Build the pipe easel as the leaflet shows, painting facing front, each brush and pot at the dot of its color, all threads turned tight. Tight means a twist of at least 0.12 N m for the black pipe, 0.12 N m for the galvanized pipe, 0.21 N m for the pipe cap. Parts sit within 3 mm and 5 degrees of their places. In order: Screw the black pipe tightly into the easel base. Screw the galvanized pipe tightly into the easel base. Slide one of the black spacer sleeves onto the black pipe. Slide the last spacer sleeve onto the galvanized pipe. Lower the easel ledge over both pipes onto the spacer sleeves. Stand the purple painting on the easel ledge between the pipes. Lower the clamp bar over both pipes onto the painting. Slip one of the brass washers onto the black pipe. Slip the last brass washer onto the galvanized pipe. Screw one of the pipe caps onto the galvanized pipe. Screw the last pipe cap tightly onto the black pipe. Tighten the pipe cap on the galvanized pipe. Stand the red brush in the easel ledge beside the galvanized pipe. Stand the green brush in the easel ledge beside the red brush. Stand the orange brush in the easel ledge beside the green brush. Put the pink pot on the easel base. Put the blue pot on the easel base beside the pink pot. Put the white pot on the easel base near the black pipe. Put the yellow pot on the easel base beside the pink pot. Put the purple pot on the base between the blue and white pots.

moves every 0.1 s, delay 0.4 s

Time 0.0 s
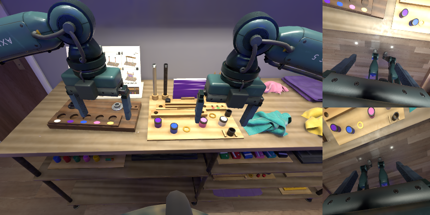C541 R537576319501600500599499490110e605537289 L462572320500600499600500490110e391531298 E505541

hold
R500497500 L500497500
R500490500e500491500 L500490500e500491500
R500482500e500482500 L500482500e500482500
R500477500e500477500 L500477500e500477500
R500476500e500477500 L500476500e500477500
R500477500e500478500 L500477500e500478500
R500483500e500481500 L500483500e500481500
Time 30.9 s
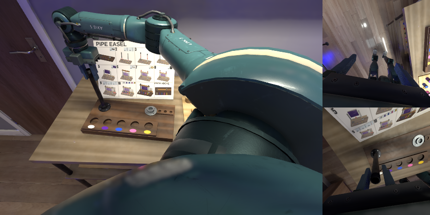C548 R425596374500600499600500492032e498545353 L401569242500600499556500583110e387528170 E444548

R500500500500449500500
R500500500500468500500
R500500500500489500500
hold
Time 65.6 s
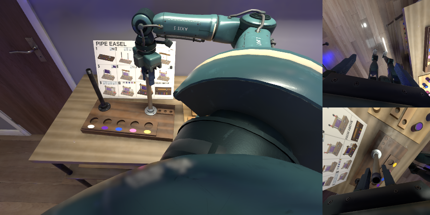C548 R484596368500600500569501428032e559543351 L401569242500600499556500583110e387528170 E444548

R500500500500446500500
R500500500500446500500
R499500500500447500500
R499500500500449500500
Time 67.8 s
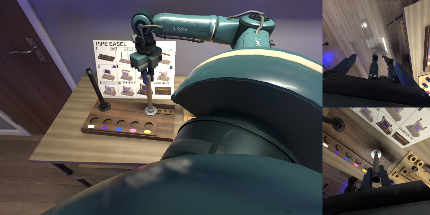C548 R484596368500600500577500563020e558544351 L401569242501600499556500583110e387528170 E444548

R501500501500554500500
R501500501500555500500
R502500500500555500500
R502500500500555500500
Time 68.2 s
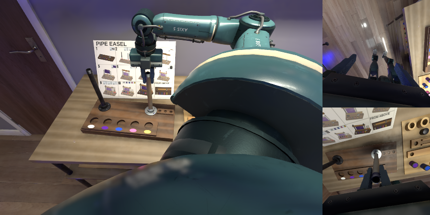C548 R484596368500600500599500487020e559544351 L401569242501600499556500583110e387528170 E444548

R502500500500555500500
R501500500500555500500
R501500500499555500500
R501500500499554500500
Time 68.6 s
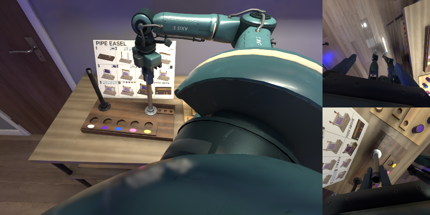C548 R484596368500600501557501418020e559543351 L401569242501600499556500583110e387527170 E444548

R501500500499554500500
R501500499499555500500
R501500499499555500500
R501500499499555500500
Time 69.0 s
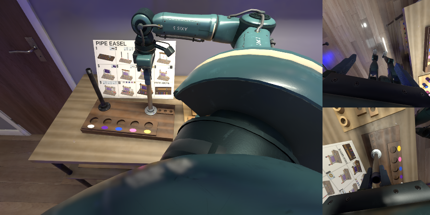C548 R484596368500600500479500402020e559543351 L401569242501600499556500583110e387527170 E444548

R501500499499554500500
R501500499499555500500
R501500499499555500500
R500500500499554500500
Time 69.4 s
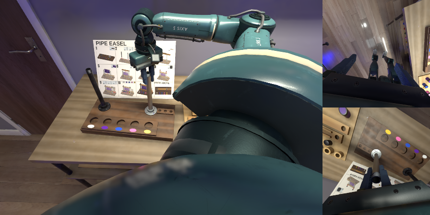C548 R484596368500600500414500449020e559544351 L401569242501600499556500583110e387527170 E444548

R500500500499554500500
R500500500499555500500e501497501
R500500500499553500500
R500500500499554500500
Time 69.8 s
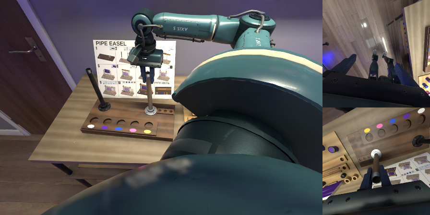C548 R484596368500600500404500528020e559544351 L401569242501600499556500583110e387527170 E444548

R500500500500550500500
R500500500500531501500
hold
R500500500500502500500
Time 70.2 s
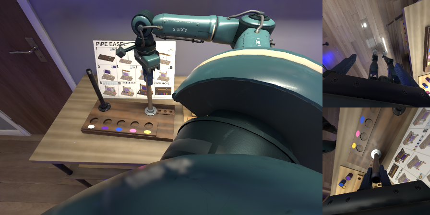C548 R484597368500600500456500590020e558544351 L401569242500600499556500583110e387527170 E444548

hold
hold
R500500500500500501512
hold
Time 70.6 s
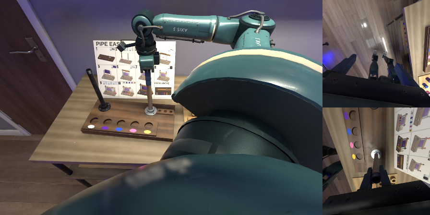C548 R484597368500600500492500600020e559544351 L401569242501600499556500583110e387528170 E444548

hold
hold
R500500500
hold
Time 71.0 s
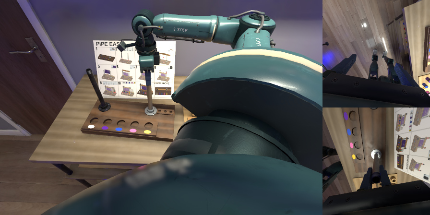C548 R484597368499600500493500600024e559544351 L401569242501600499556500583110e387528170 E444548

hold
R500500500500479500500
R500500500500458500500
R500500500500452500500
R500500500500452500500
R500500499500451500500
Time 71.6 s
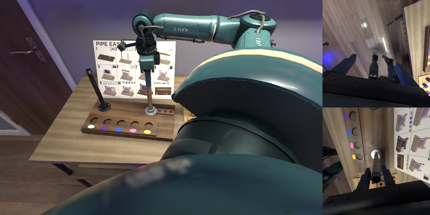C548 R484597368499600500488500599032e559544351 L401569242501600499556500583110e387528170 E444548

R500500499500451500500
R500500500501451500500
R500500500501451500500
R501500500500452500500
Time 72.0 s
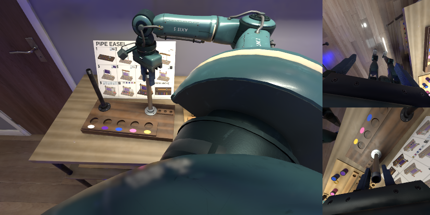C548 R484597368499600499425500566032e559544351 L401569242501600499556500583110e387528170 E444548

R501500500500451500500
R500500500500451500500
R500500500500455500500
R500500500500472500500
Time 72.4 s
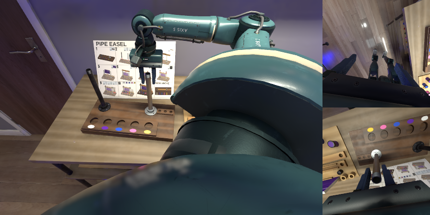C548 R484597368500600500400500497032e559544351 L401569242501600499556500583110e387528170 E444548

hold
hold
hold
R500500500500500500468
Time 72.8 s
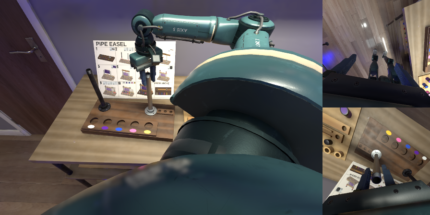C548 R484597368500600500424500435032e559545351 L401569242501600499556500583110e387528170 E444548

hold
hold
hold
hold
hold
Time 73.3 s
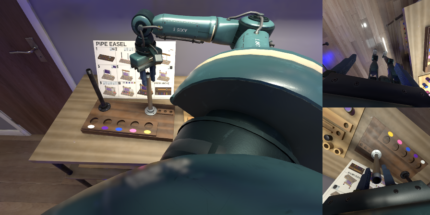C548 R484597368500600500426500432030e559545351 L401569242501600499556500583110e387528170 E444548

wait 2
R500500501500521500500
R500500501500542500500
R500500501500549500500
R500500501500550500500
R500500501500550500500
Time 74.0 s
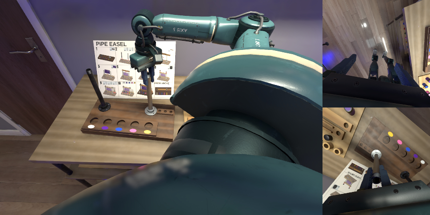C548 R484597368500600500426500432020e559545351 L401569242501600499556500583110e387528170 E444548

R500500501500550500500
R501500501500550500500
R501500501500548500500
R501500501500539500500
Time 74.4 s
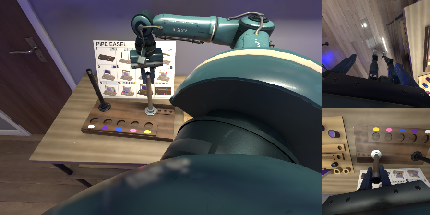C548 R484597368500600499400500494020e559545351 L401569242501600499556500583110e387528170 E444548

R501500501500529500500
R501500501500525500500
R501500501500523500500
R500500500500514500500
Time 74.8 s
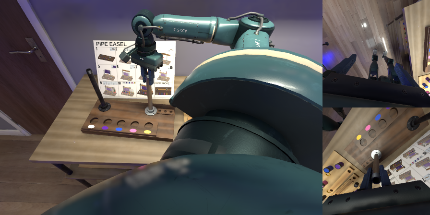C548 R484597368499600500423500563020e559545351 L401569242501600499556500583110e387528170 E444548

R500500500500506500500
hold
hold
R500500500500501500514
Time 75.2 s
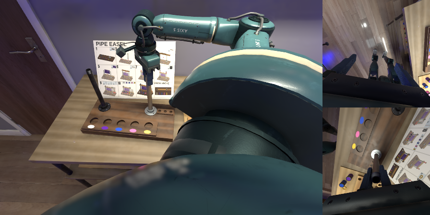C548 R484597368499600500452500587020e559545351 L401569242501600499556500583110e387528170 E444548

hold
hold
hold
hold
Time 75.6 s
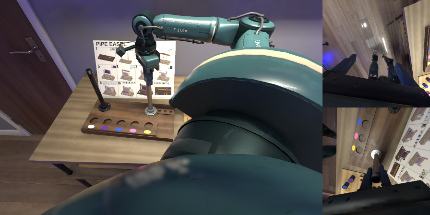C548 R484597368499600500455500589020e559545351 L401569242501600499556500583110e387528170 E444548

hold
R500489500500500500512
R501477500
R501469500
R504467498499499500500
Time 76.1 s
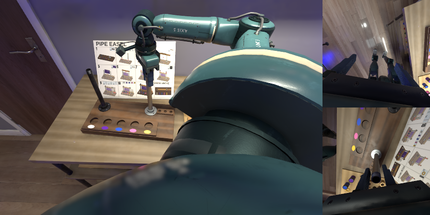C548 R484597368499600500456500590034e559545351 L401569242501600499556500583110e387528170 E444548

R518475490499495502500
R535487482498490503500
R548501476497485504500e552482466
R552512472496482505500e557483454
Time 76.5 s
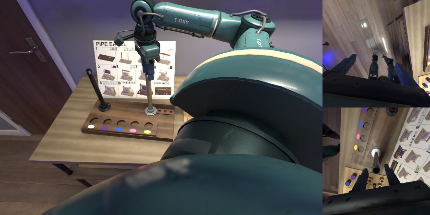C548 R485587368499600500456500590046e558544351 L401569242501600499556500583110e387528170 E444548

R552519471495481505500
R552520472494480505500
R553520474494478505500
R555520476493477505500e527492448
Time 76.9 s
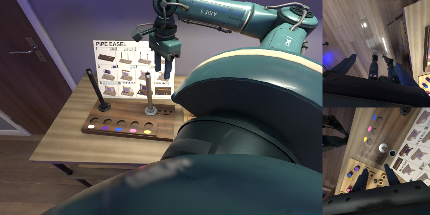C548 R501583360494600496440500580046e573538342 L401569242501600499556500583110e387528170 E444548

R556520479492476504500e520498455
R557520483492475503500e514499463
R559521487492474503500e509499471
R559520491492474502500e505499481
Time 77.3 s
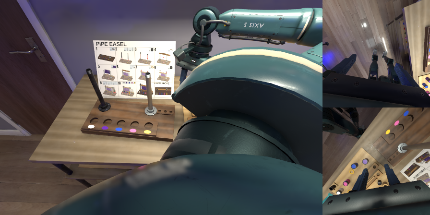C548 R525592348489598485418500558046e593531318 L401569242501600499556500583110e387528170 E444548

R561519494492474501500e502497489
R562519497491474500500e501498496
R563518501491474499500e499498504
R562518505492475499500e497498511
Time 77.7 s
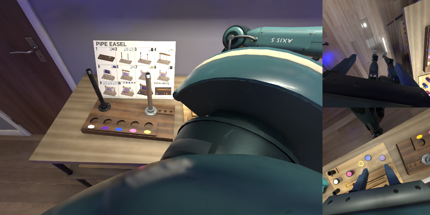C548 R550602341492595469403500524046e600531301 L401569242501600499556500583110e387528170 E444548

R562518508492476498500e497501513
R562518510493477497500e496503516
R562519512494477496500e495504518
R563520512494478496500e494507521
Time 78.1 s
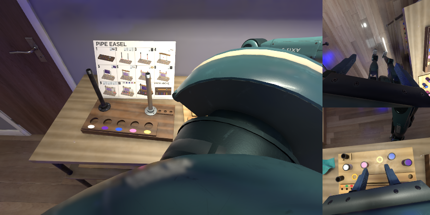C548 R578610339506590456401499485046e600530298 L401569242501600499556500583110e387528170 E444548

R559520512495481496500e494509520
R553521512496483496500e494512519
R543520511497486497500e495515515
R533519509499490497500e495513513
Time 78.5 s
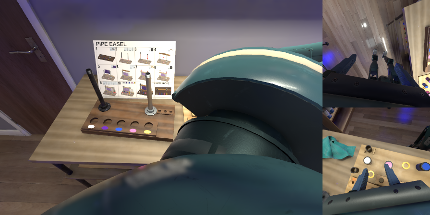C548 R606619343525584451412499453046e599531305 L401569242501600499556500583110e387528170 E444548

R520516507500494498500e496512511
R509512505
R503507503
hold
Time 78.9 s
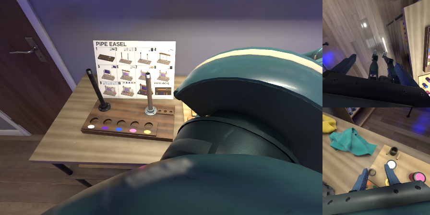C548 R627627347539579453424498435046e597537312 L401569242501600499556500583110e387528170 E444548

hold
hold
hold
hold
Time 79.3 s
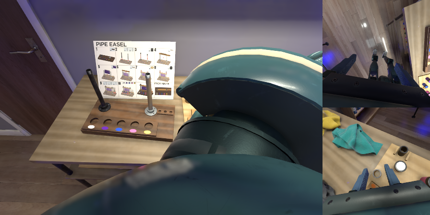C548 R631632348542579454427499432046e595541316 L401570242501600499556500583110e387528170 E444548

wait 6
R499500500
hold
hold
hold
R501509501500499499500
R501519502
R501524502
R500524502
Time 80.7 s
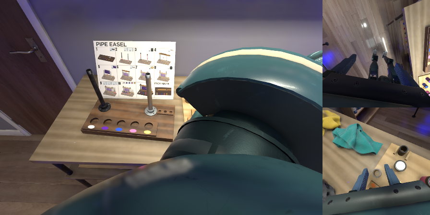C548 R631632348542579455427500432046e595541316 L401570242501600499556500583110e387528170 E444548

R500518501e497515502
R500512501e500514497
hold
hold
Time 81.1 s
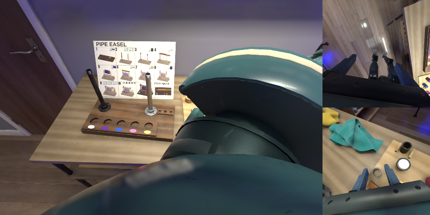C548 R632639349543578455427500431046e594545319 L401570242501600499556500583110e387528170 E444548

R500500499
hold
R500500500
hold
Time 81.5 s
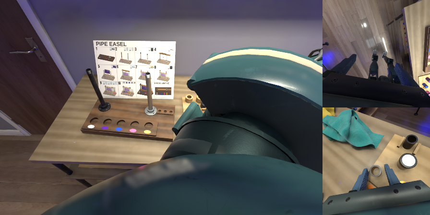C548 R632644349543578455427501431046e593551319 L401569242501600499556500583110e387528170 E444548

R500500501500500500460
R500500500500499500460
R500500500500499500460
R500500500500500500465
hold
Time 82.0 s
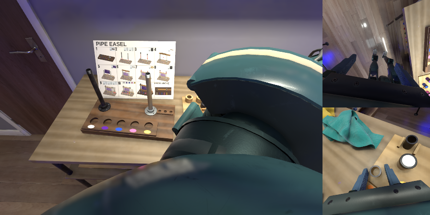C548 R632644349543578455427501431046e593550319 L401569242501600499556500583110e387528170 E444548

hold
hold
hold
R500490500
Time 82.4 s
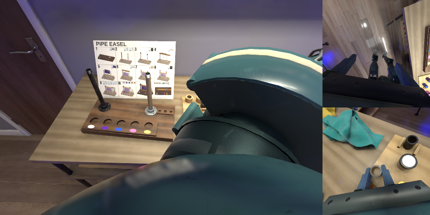C548 R632644349543578455428501431029e593550319 L401569242501600499556500583110e387528170 E444548

R500478500500499500500
R496468500500497500500
R489462504499495500500e507473487 Le500500499
R473465511499488500500e504475491
R457473518500481500500e501478495
R447477521500476499500e498483501
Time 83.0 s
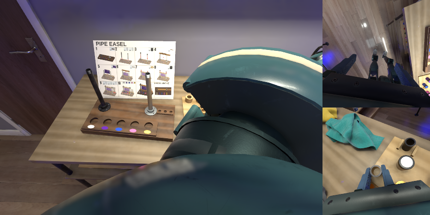C548 R631639349544578456428501430029e594546318 L401569242500600499556500583110e387528170 E444548

R445480522499474500500e496487505
R445483523499472500500e495491508
R445484524500471500500e494495510
R443484524500469500500e493498512
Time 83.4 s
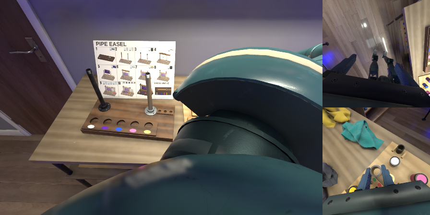C548 R620625354550579464442500419029e596535314 L401569242500600499556500583110e387527170 E444548

R444485523500468500500e493499512
R443486523500468501500e492501514
R442486522499468501500e490503516
R441485521500468500500e491505516
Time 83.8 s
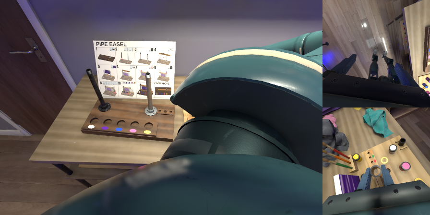C548 R596617364561578488481500402029e594530317 L401569242500600499556500583110e387528170 E444548

R440485519500468500500e488507518
R438484518500469500500e486507520
R439485514500470500500e487508518
R438485512500472501500e485509519
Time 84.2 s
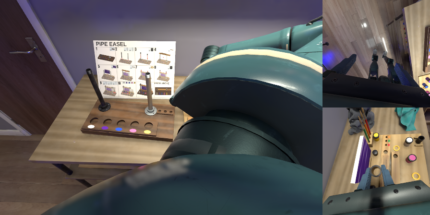C548 R570610374559579518529500404029e590530323 L401569242500600499556500583110e387527170 E444548

R439485510500474500500e480511522
R438484508500476500500e478512523
R438484506500480501500
R439485503500487501500
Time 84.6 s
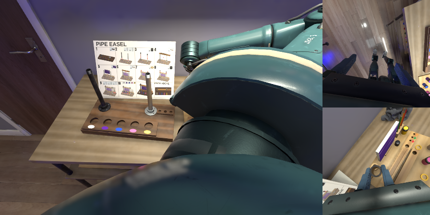C548 R543603381544579543570500429029e585534331 L401569242501600499556500583110e387528170 E444548

R440485501500494500500
R439484499
R440484496500499500500
R440484494
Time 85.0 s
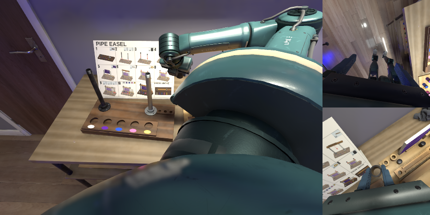C548 R515596385526579556591500458029e575539341 L401569242500600499556500583110e387527170 E444548

R441484493e440504515
R440485492e439494510
R441486491e440484504 Le500499501
R441487490e441475499 Le500499501
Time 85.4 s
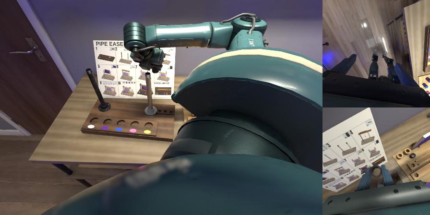C548 R488589384522579557593500464029e552546354 L401569242500600499556500583110e387527170 E444548

R441487491e443469493
R443488492e444469487
R446491492e449474483
R454495493e458482482
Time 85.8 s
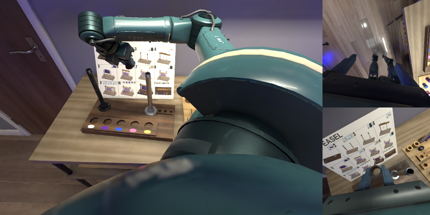C548 R462582380523579557593499464029e525544359 L401569242500600499556500583110e387527170 E444548

R464499495e467492484
R477504497e480501490
R488507498e489504495
R495506499e496503498
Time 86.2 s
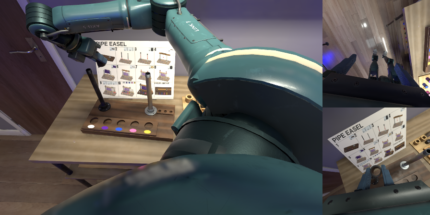C548 R437577377523578558593500463029e500532353 L401569242500600499556500583110e387528170 E444548

hold
R500500500
hold
hold
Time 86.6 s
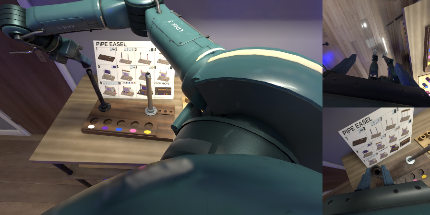C548 R425578375522578558593500464029e489530348 L401569242500600499556500583110e387528170 E444548

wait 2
R500501501
R501502502
R501504502
R501505502501500500500
R500504501
